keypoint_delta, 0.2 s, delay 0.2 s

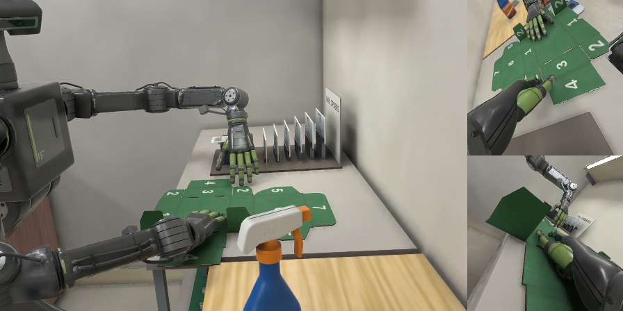R -114 492 888, 9 89 45, 23 -46 86, 33, tips 67 89 86, 32 132 108, 5 141 114, -22 133 108, -47 111 95. L -25 424 1237, -7 98 20, -11 -20 97, 20, tips 69 -87 87, 30 -119 116, 6 -125 124, -19 -120 117, -43 -101 102. Base. Camera 1272, -2 29 96, 100 7 0

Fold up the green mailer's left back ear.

R500514503500506483503506495t497491511i500500500m500493505r500497502l500500500 L499494504501502494502500484t500500500i500500500m500492495r500500500l500500500 B500500500
